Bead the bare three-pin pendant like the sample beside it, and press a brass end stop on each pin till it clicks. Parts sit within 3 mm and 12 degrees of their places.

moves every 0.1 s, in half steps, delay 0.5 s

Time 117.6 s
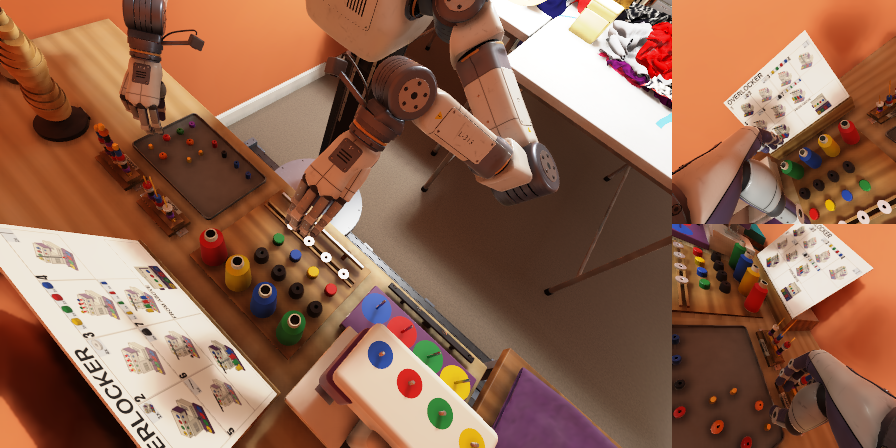C557 R435667409500600500497500400027t515526625i524568626m507567625r490540566l479539560e426617513 L525619334500600500566500575096t515512623i521394624m504394625r487393622l472396602e618604352

R500522500
hold
hold
hold
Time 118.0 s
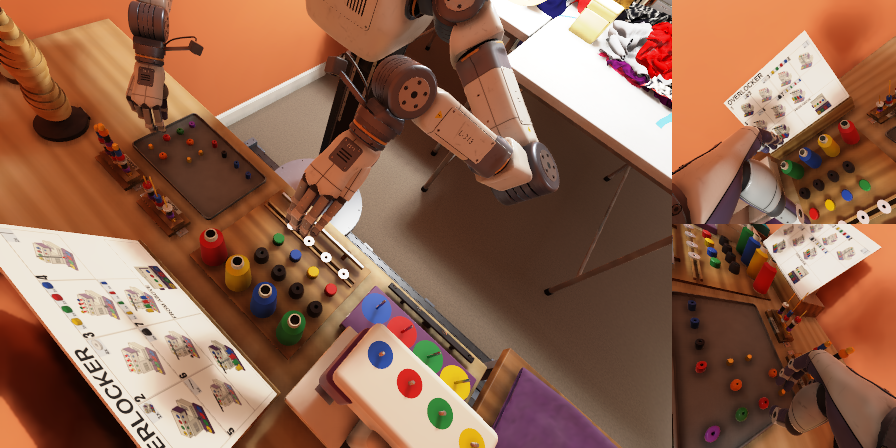C557 R431681420500600500497500400027t515526625i524568626m507567625r490540566l479539560e428616525 L525619334500600500566500575096t515512623i521394624m504394625r487393622l472396602e618604352

hold
R500516498
R500530498
R500538500
R500532500e501506494
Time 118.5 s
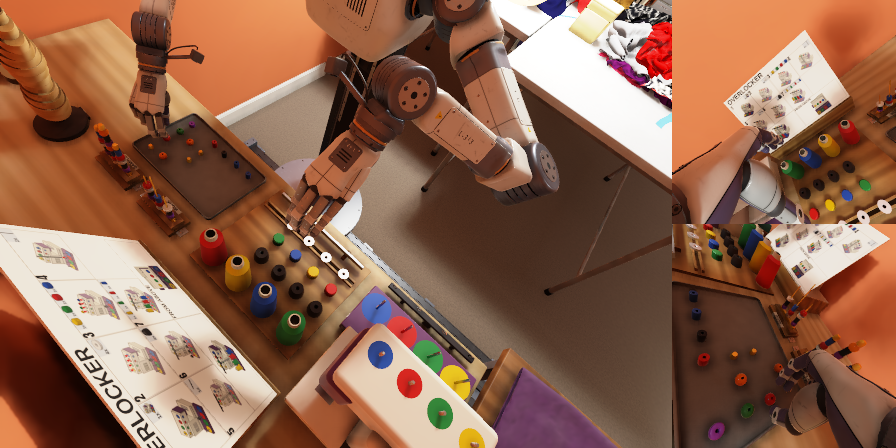C557 R431685421500600500497500400027t515526625i524568626m507567625r490540566l479539560e430618525 L525619334500600500566500575096t515512623i521394624m504394625r487393622l472396602e618604352

R500524500
R500516500
hold
hold
hold
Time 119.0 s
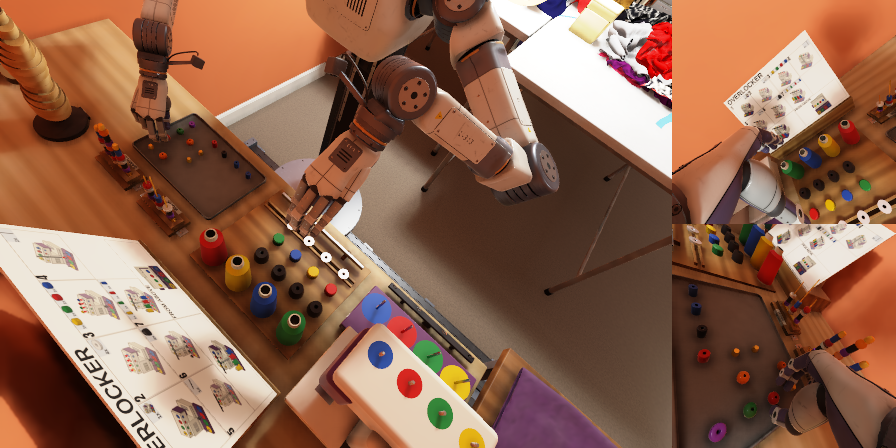C557 R431689420500600500497500400027t515526625i524568626m507567625r490540566l479539560e430620524 L525619334500600500566500575096t515512623i521394624m504394625r487393622l472396602e618604352

hold
Rt500506500i500494500m500495500
hold
Rt500506500i499494500m500495500
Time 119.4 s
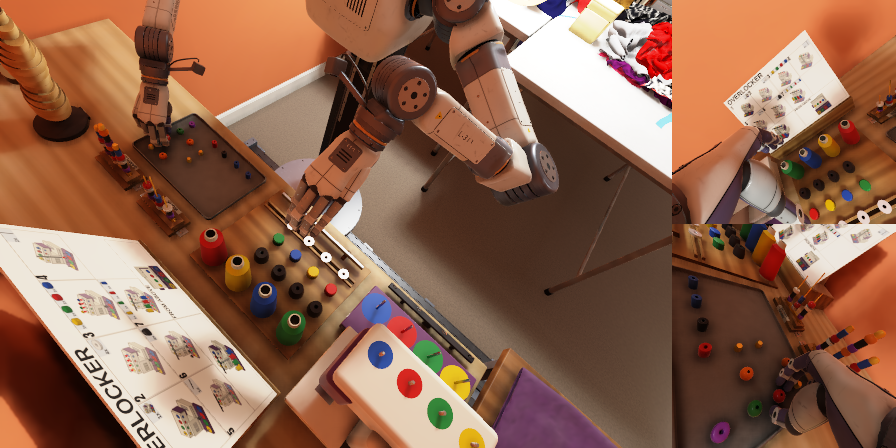C557 R431693420500600500497500400027t515526625i524568626m507567625r490540566l479539560e430620523 L525619334500600500566500575096t515512623i521394624m504394625r487393622l472396602e618605352

Rt500506500i499493500m500495500
Rt500506500i500494500m500495500
Rt500502499m500494499
Rt500506498i500497499m499498499
Rt501511497i499496498m499497498r500500498l500500498
